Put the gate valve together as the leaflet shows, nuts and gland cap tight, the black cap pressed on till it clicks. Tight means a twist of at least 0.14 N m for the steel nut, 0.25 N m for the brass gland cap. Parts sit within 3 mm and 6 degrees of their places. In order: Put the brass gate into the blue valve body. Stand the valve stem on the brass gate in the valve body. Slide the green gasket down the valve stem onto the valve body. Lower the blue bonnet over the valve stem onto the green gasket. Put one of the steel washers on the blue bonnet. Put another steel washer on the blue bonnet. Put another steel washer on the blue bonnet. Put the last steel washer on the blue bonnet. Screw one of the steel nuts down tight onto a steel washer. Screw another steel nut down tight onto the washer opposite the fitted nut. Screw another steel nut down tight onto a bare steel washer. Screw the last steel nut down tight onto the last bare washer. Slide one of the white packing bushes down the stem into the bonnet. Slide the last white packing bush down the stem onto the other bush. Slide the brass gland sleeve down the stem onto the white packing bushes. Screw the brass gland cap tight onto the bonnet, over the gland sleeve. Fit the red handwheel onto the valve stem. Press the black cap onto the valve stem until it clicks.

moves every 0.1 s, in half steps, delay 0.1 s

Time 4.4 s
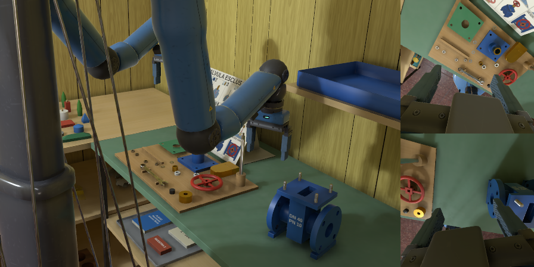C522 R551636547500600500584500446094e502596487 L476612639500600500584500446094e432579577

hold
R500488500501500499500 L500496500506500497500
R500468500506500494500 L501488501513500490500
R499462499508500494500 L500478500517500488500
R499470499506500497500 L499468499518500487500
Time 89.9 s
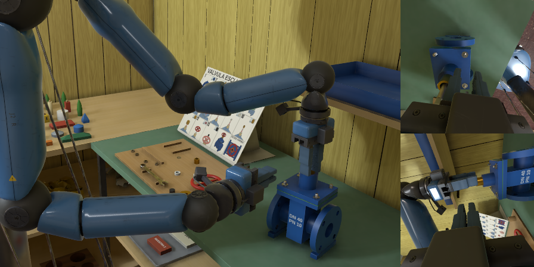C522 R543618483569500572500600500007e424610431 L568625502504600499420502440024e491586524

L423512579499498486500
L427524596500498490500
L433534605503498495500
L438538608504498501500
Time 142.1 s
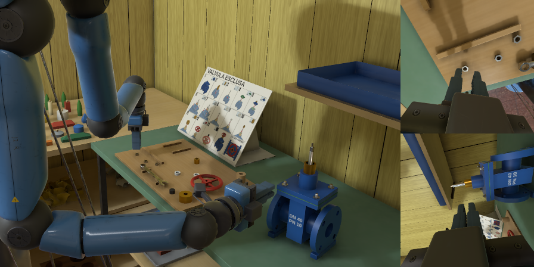C522 R543628483569500572500600500007e424620431 L446672641500600500504500400021e435618561

L500500500500500500500
L500500500
L500502502
L501510504500498500500
L501522504500496500500
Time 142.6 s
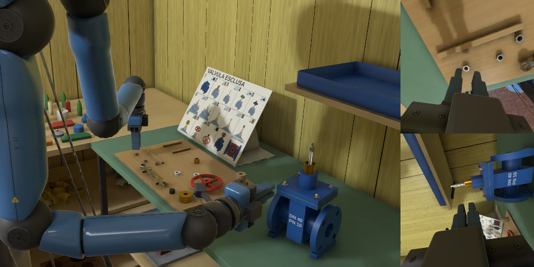C522 R543628483569500572500600500007e424620431 L446673641500600500504500400021e435618562

L501526504
L502524501500498500500
L500520500
L500516498500500500489
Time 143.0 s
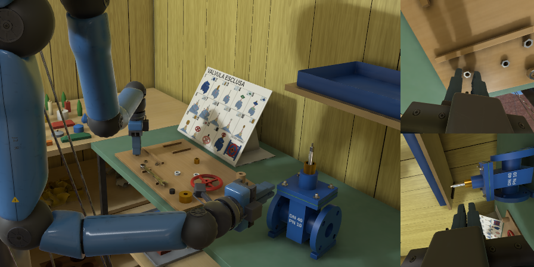C522 R543628483569500572500600500007e424620431 L446678641500600500507500400021e435618562

L500508500
hold
L500500500
hold
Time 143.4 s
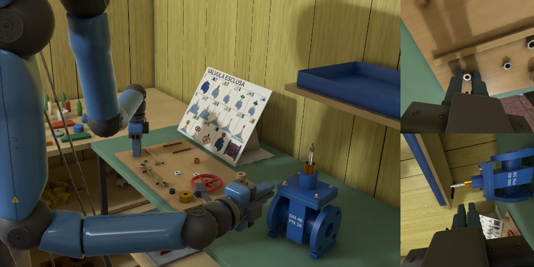C522 R543628483569500572500600500007e424620431 L446680641500600500506500400015e435618562

hold
L500496498
L504478493500498500497
L515458484500494500500
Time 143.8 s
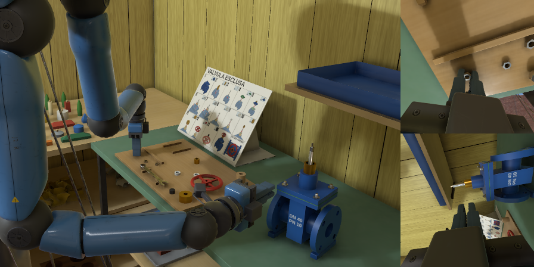C522 R543628483569500572500600500007e424620431 L446679641500600500507500400012e435618562

L540458455500486500500
L566468424500478500500
L578474407500470500500
L578476400500466498500
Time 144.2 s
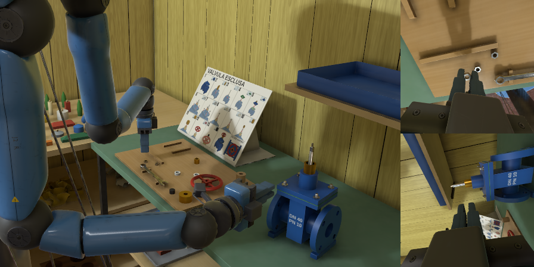C522 R543628483569500572500600500007e424620431 L457671629500600500519500402012e435619554

L573478397500466498500
L571476396500464498500
L571474396500462498500
L571474396500462498500
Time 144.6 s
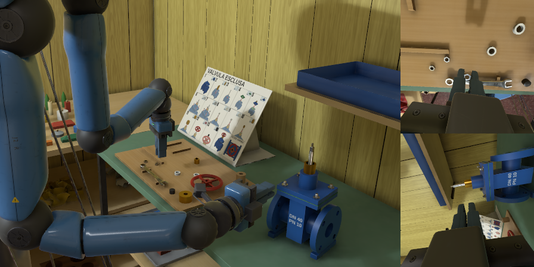C522 R543628483569500572500600500007e424620431 L475665604500600502548501412012e431621538

L571474396500460498500
L571474394498458499500
L571474396497458497500
L571474396499458496500
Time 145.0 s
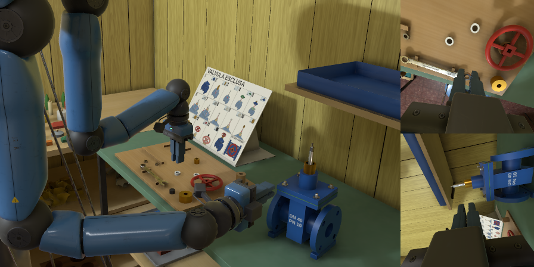C522 R543628483569500572500600500007e424620431 L488659584500600502570502428012e427620536

L571474396500458494500
L573472397499456488500
L575472395497456486500
L575474395495456487500
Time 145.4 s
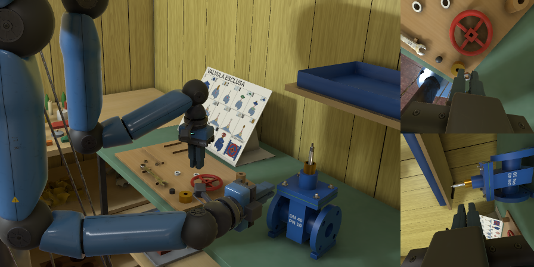C522 R543628483569500572500600500007e424620431 L506653559506600504591496458012e429621539

L575474395493458487500
L574472393491458488500
L574472393491458488500
L572472393489458490500
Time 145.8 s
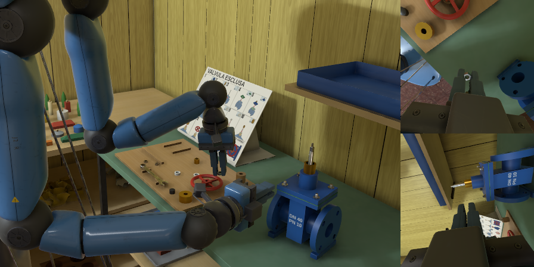C522 R543628483569500572500600500007e424620431 L520648539512599503598488485012e437620540

L572472393488458495500
L572472393487460497500
L573472395487462499500
L575472397490462502500
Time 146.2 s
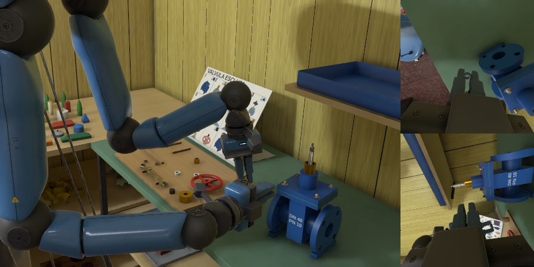C522 R543628483569500572500600500007e424620431 L537641513515599499597485520012e458616533

L582476406494462508500
L589480420499466511500
L593486450501470514500
L591492475504474517500
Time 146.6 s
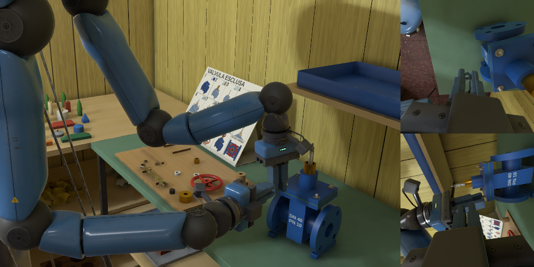C522 R543628483569500572500600500007e424620431 L554637497509600501590492542012e475608524

L586498497503478514500
L578502514501480506500
L562504524500484502500
L540502521500490498500
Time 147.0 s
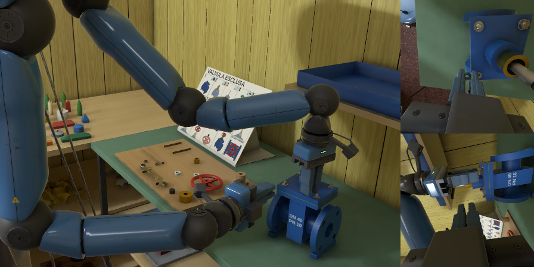C522 R543628483569500572500600500007e424620431 L572638498498600504582499557012e498589519

L524500513500494498500
L510500506
hold
hold
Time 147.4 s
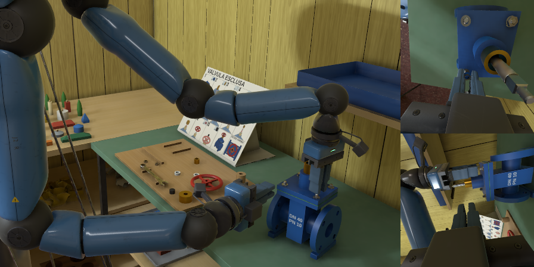C522 R543628483569500572500600500007e424620431 L575638500499600504580498559012e500587520

hold
L500502498
L497504497
L497506497
L497508497
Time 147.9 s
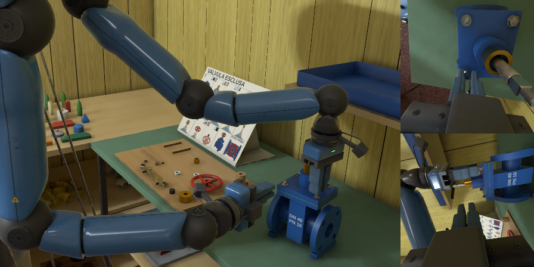C522 R543628483569500572500600500007e424620431 L575638499499600504580498559012e499587520

L500508498
L500508500
L500506500
hold
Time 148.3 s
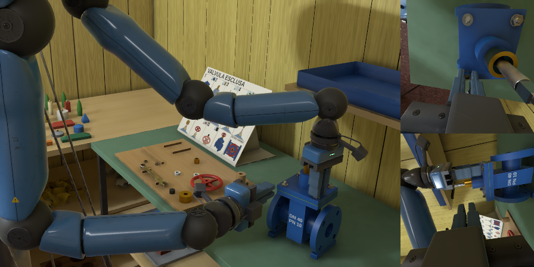C522 R543628483569500572500600500007e424620431 L575640499499600504580498559012e499587520

hold
hold
L498502500499550502500
L498500500499598504500
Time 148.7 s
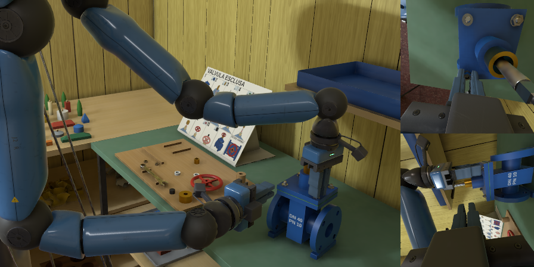C522 R543628483569500572500600500007e424620431 L575640499499600504583498555012e499587520

L498500500499616504500
L498500500499618504500
L498500500499616504500
L498500500499616504500
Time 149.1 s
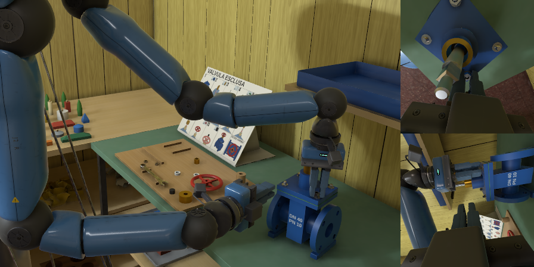C522 R543628483569500572500600500007e424620431 L575640499500600504596501472012e499588520

L498500500501618504500
L498500500501618506500
L498500500500616506500
L498500500500616506500
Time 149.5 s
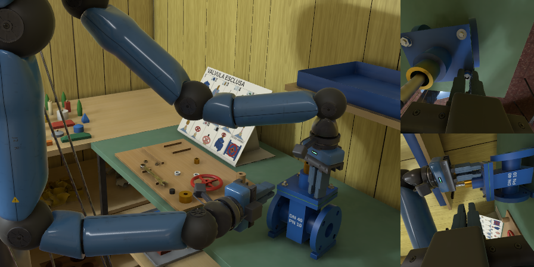C522 R543628483569500572500600500007e424620431 L575640499500600504538504408012e499588520

L500500500501616504500
L500500500501616504500
L500500500499616504500
L500500500499618504500
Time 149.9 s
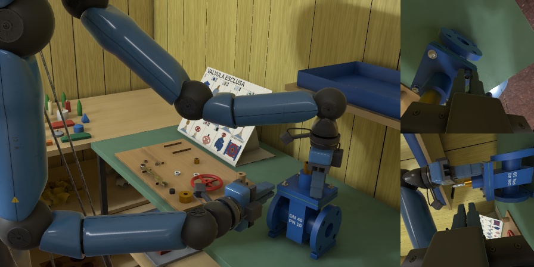C522 R543628483569500572500600500007e424620431 L575640499500600503443503418012e499588520

L498500500501618504500
L498500500501616504500
L498500500500616506500
L498500500500616506500
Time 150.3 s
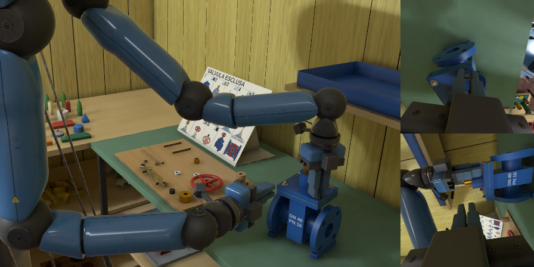C522 R543628483569500572500600500007e424620431 L575640499499600503400500492012e499588520

L498500500501618504500
L500500498501618504500
L498500499499616504500
L498500500499616504500
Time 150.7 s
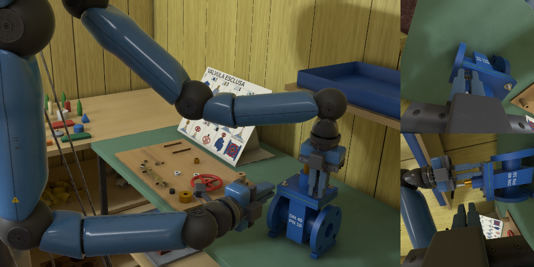C522 R543628483569500572500600500007e424620431 L575640499500600504432497573012e499588520

L498500500500616506500
L498500500501608506507
L498500500500568502500
L498500500500524500500
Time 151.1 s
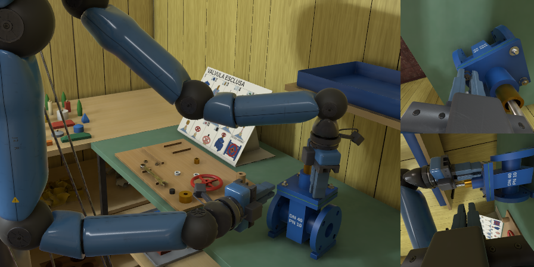C522 R543628483569500572500600500007e424620431 L575640499499600504495496600012e499587520

hold
hold
hold
L502498500500492500500
L500498500500450498500
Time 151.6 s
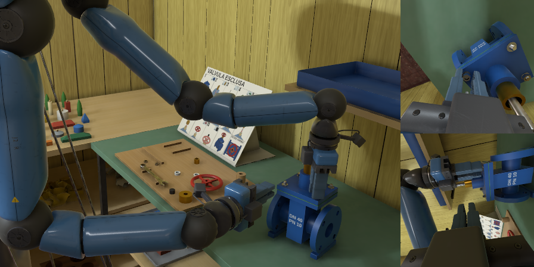C522 R543628483569500572500600500007e424620431 L575640499500600504499496600019e499588520

L500498500499406496500
L500498500499388496500
L500498500501384496500
L500500500501382496500
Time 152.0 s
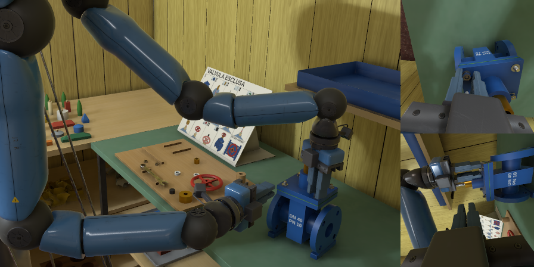C522 R543628483569500572500600500007e424620431 L575640499500600503435497576019e499588520

L500500498501382496500
L498500500499382496500
L498498500499384496500
L500500500501384496500
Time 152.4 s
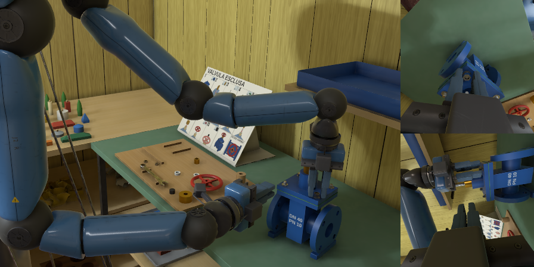C522 R543628483569500572500600500007e424620431 L575640499500600504400499508019e499588520

L500500500501384496500
L500500500499384496500
L500498500499382496500
L500498500501382496500
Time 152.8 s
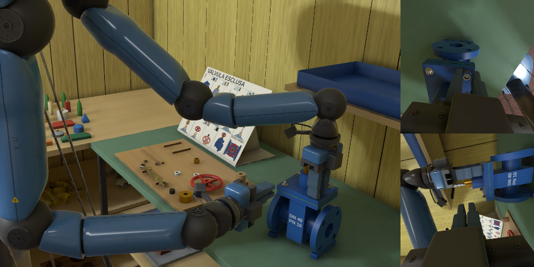C522 R543628483569500572500600500007e424620431 L575640499500600504431502428019e499588520

L500500500501384496500
L498500500499384496500
L498498500499382496500
L500500500501382496500
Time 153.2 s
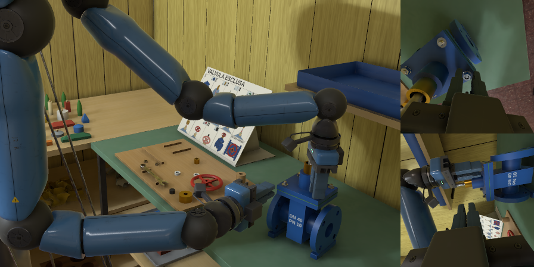C522 R543628483569500572500600500007e424620431 L575640499500600504513504401019e499588520

L500500500501384496500
L500500500499384496500
L500498500499382496500
L500498500501382496500
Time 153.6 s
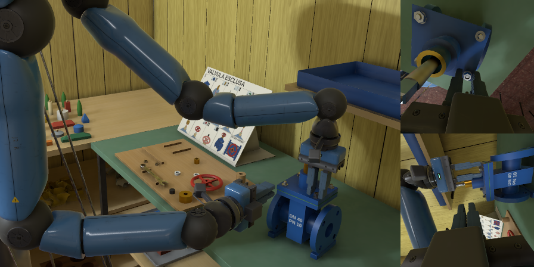C522 R543628483569500572500600500007e424620431 L575640499499600504591502458019e499588520

L500500500501386496491
L500500500501396496500
L500498500499414496500
L500498500500450498495
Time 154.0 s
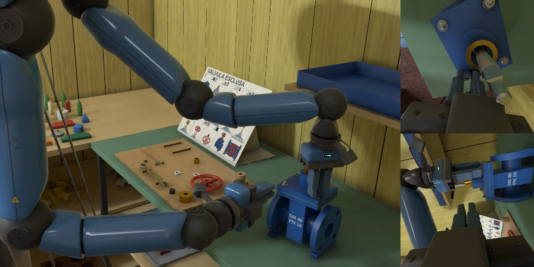C522 R543628483569500572500600500007e424620431 L575640499499600504593499538013e499588520

hold
L498498500500498500500
hold
hold
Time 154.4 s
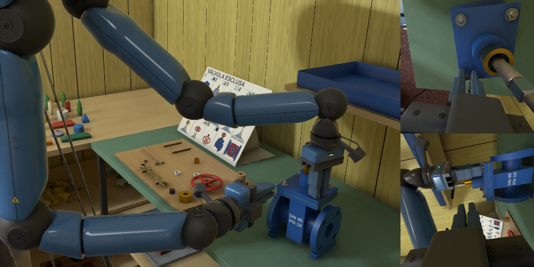C522 R543628483569500572500600500007e424620431 L575640499499600503586499551012e499588520

hold
hold
L500498500500548502500
L500498500501596504500
L500498500499614504500
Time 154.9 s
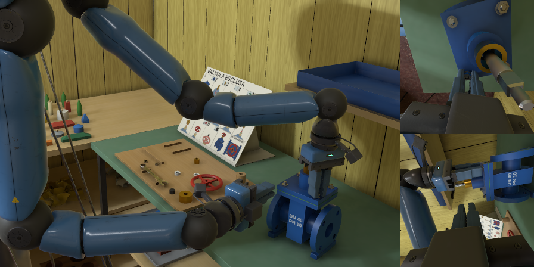C522 R543628483569500572500600500007e424620431 L575640499499600504596500528012e499588520

L498498500499614504500
L498498500499614504500
L498500500499614504500
L498500500499614504500
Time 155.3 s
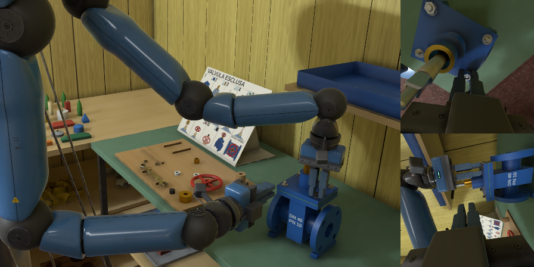C522 R543628483569500572500600500007e424620431 L575640499500600504583502444012e499588520

L498500500501614504500
L498500500501614506500
L498500500501614506500
L498500500500614506500
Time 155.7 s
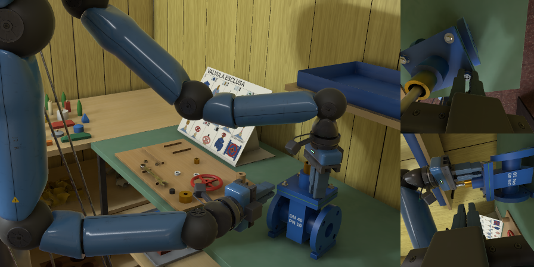C522 R543628483569500572500600500007e424620431 L575640499500600504511504401012e499588520

L498500500499614504500
L498500500501616504500
L498500500501616504500
L498500500499614504500
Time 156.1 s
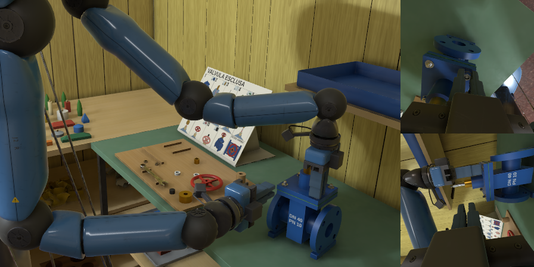C522 R543628483569500572500600500007e424620431 L575640499500600504423502436012e499588520

L498500500499614504500
L498500500501614504500
L498500500501614506500
L498500500501614506500
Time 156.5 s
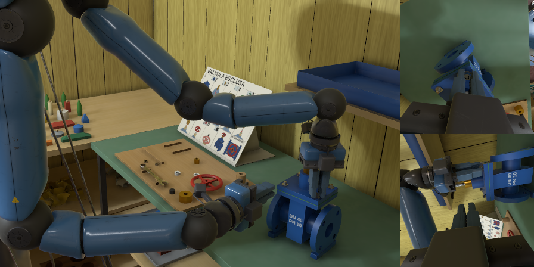C522 R543628483569500572500600500007e424620431 L575640499500600504400500507012e499588520

L498500500499614504500
L498500500499616504500
L498500500499616504500
L498500500501614504500
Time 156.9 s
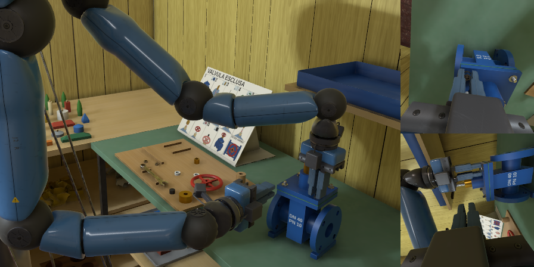C522 R543628483569500572500600500007e424620431 L575640499500600503450497587012e499588520

L498500500501606504510
L498498500501566504507
L498498500500524502500
hold
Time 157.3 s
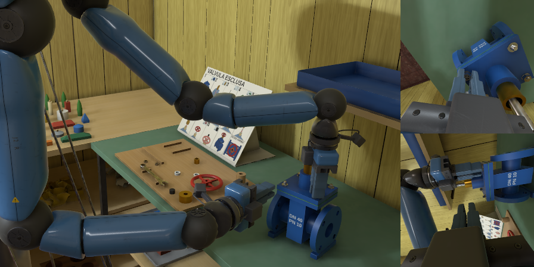C522 R543628483569500572500600500007e424620431 L575640499500600504499496600012e499588520

hold
hold
L502500500500490500500
L502500500500450500500
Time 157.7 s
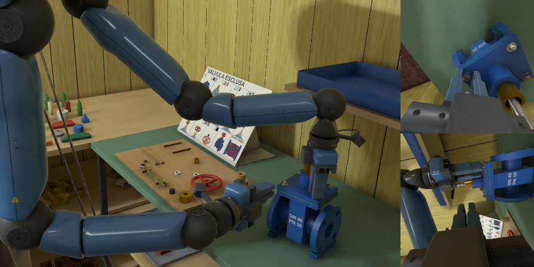C522 R543628483569500572500600500007e424620431 L575640499500600504497496600019e499588520

L500500500500406498500
L500498500501386496500
L498498500501384496500
L500498500501384496500
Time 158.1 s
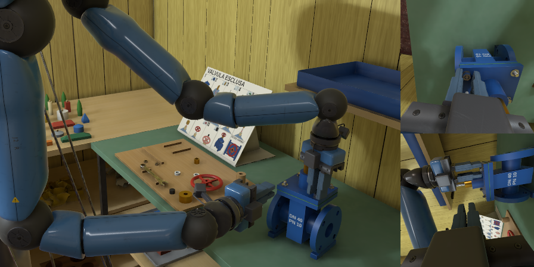C522 R543628483569500572500600500007e424620431 L575640499499600504427497568019e499588520

L500500500501384496500
L500500500501384496500
L500500500501384496500
L500500500501382496500
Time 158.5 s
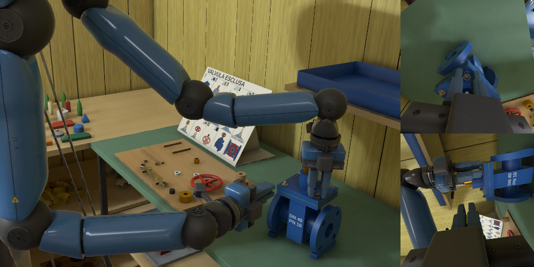C522 R543628483569500572500600500007e424620431 L575640499499600504400499497019e499588520

L500498500501382496500
L498498500501384496500
L498500500499384496500
L500500500499382496500
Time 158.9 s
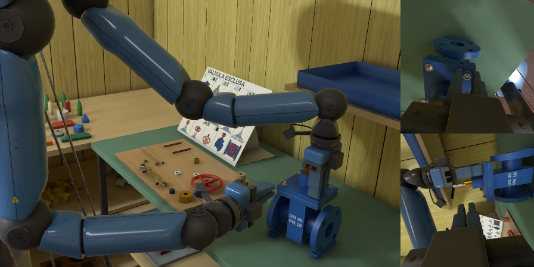C522 R543628483569500572500600500007e424620431 L575640499499600504439503421019e499588520

L500500500501382496500
L500498500501384496500
L500500498501384496500
L500500500501382496500
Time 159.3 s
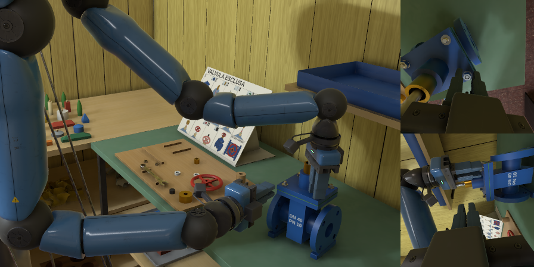C522 R543628483569500572500600500007e424620431 L575640499499600504524504403019e499588520

L498498500501382496500
L498498500501384496500
L500500500501384496500
L500500500500384494500
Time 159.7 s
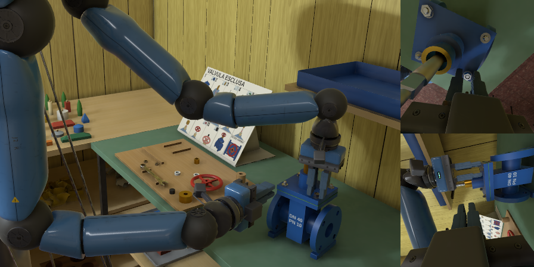C522 R543628483569500572500600500007e424620431 L575640499499600504591503458019e499588520

L500500500499386494491
L500500500499396496500
L500498500501412498500
L500498500501448498500
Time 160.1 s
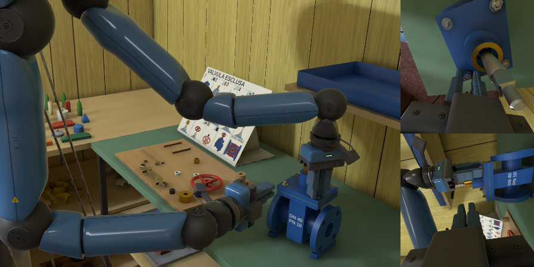C522 R543628483569500572500600500007e424620431 L575640499499600504593499537019e499588520

L500500500500482498500
hold
L498500500500500500497
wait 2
L498500500500550502500
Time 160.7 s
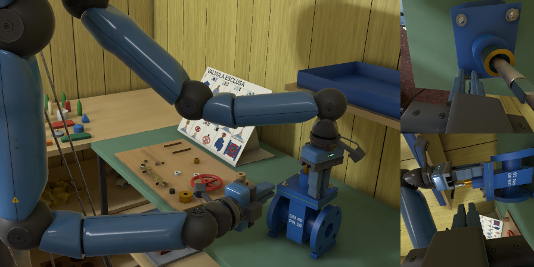C522 R543628483569500572500600500007e424620431 L575640499500600504586498551012e499588520

L498500500499598504500
L498500500499612504500
L498500500499614504500
L498500500501616506500
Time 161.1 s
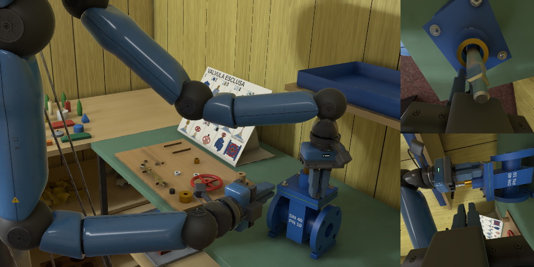C522 R543628483569500572500600500007e424620431 L575640499500600503599501485012e499588520

L498500500501614506500
L498500500499614504500
L498500500499614504500
L498500500501614506500
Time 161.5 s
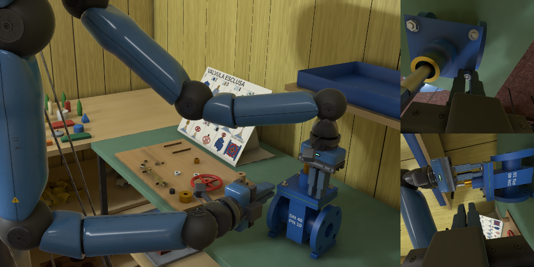C522 R543628483569500572500600500007e424620431 L575640499500600503552503414012e499588520

L498500500501614506500
L498500500499614504500
L498500500499616504500
L498500500501616506500
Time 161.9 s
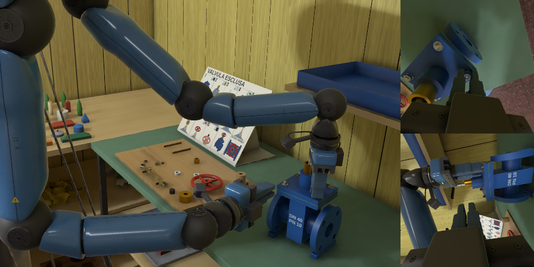C522 R543628483569500572500600500007e424620431 L575640499500600503479503402012e499588520

L498500500501614506500
L498500500499614504500
L498500500499614504500
L498500500501614504500
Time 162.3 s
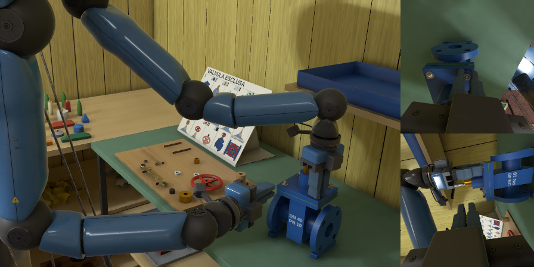C522 R543628483569500572500600500007e424620431 L575640499499600504411501454012e499588520

L498500500501614504500
L498500500499614504500
L498500500500614506500
L498500500501614504500
